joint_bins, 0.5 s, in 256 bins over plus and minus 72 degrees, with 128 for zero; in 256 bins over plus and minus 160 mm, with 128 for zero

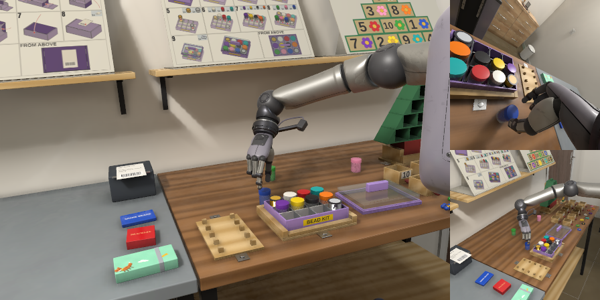R joints 89 20 67 50 -37 -77 -102, 544 -42 65, -1 1 -100, -50 87 1, 24, tips 13 14 105, 12 65 105, 5 37 62, -8 34 56. Torso joints 765. Base. Camera -98 452 367, 83 -50 -26, -53 -84 -7

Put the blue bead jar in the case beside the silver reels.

125 126 127 125 128 129 126 77 128 128 128 128 128 128 128 128 128 128 128 128 128 128 128 128
